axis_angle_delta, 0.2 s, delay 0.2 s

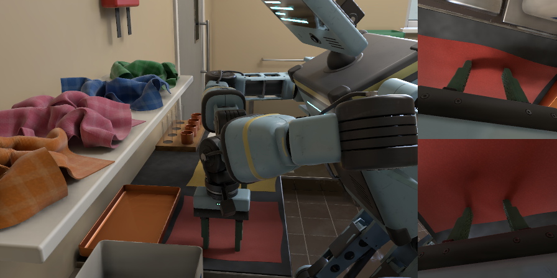R 415 78 13, 0 0 -100, 97 -25 0, 56. L 460 254 13, 0 1 -100, 97 -25 0, 56. Base. Camera 555 933 498, -10 -94 -34, -99 10 -1

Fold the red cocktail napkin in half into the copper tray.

right position: 0.0 0.0 -0.2; gripper: 4.6
left position: 0.0 0.0 -0.2; rotation: -0.06 0.99 -0.14 0.1; gripper: 4.6
base: 0.0 0.0 0.0
